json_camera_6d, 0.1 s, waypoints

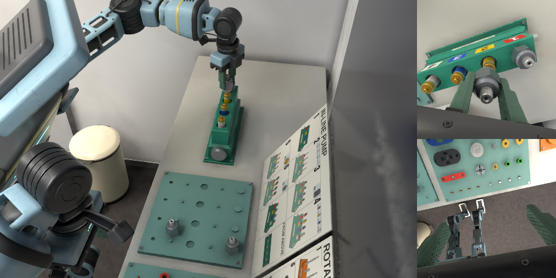R -192 199 669, 1 73 69, -17 68 -71, 110. L 60 -182 1347, 2 73 68, 67 -51 54, 33. Base. Camera 982, -1 -72 -69
{"right": {"position": [-0.192, 0.199, 0.669], "rotation": [0.986, 0.108, -0.129, -0.168, 0.679, -0.715], "gripper": 0.110}, "left": {"position": [0.060, -0.182, 1.347], "rotation": [-0.743, -0.445, 0.500, 0.669, -0.514, 0.536], "gripper": 0.033}, "base": [0.000, 0.000, 0.000]}

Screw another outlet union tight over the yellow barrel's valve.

{"right": {"position": [-0.191, 0.199, 0.669], "rotation": [0.986, 0.109, -0.128, -0.168, 0.683, -0.711], "gripper": 0.110}, "left": {"position": [0.062, -0.185, 1.349], "rotation": [-0.757, -0.435, 0.488, 0.653, -0.524, 0.546], "gripper": 0.023}, "base": [0.000, 0.000, 0.000]}
